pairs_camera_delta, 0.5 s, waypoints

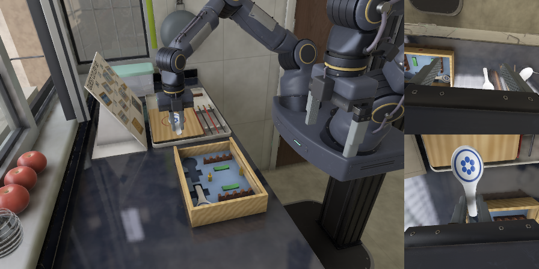R -81 -27 921, 4 85 53, 97 -16 18, 17. L 242 -3 526, 4 85 52, 23 50 -84, 110. Base. Camera 557, -4 -85 -52

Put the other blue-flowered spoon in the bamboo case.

R: position x=+53 y=+92 z=-111 rotation rx=-0.3 ry=+0.4 rz=+0.3 grip=-17 | L: position x=+0 y=+0 z=+0 rotation rx=+0.0 ry=+0.0 rz=+0.1 | base forward=+0 left=+0 turn_left=+0.0
